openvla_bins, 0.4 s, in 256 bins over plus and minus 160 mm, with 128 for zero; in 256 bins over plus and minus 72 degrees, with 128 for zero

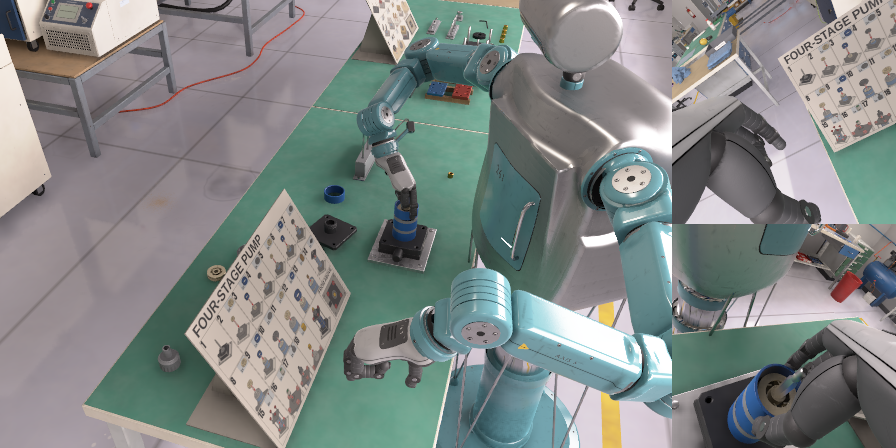R 169 -41 1451, 16 75 65, 30 59 -75, 33, tips 15 15 124, 15 82 125, 6 44 63. L 62 209 829, 2 70 72, 99 8 -10, 44, tips 15 -6 124, 15 -87 125, 6 -44 74. Base. Camera 1783, 0 -79 -62

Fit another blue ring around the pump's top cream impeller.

128 129 129 128 128 128 49 127 128 128 128 128 128 128 129 127 128 128 128 128 128 128 117 128 128 128 128 128 128 128 128 128 128 128 128
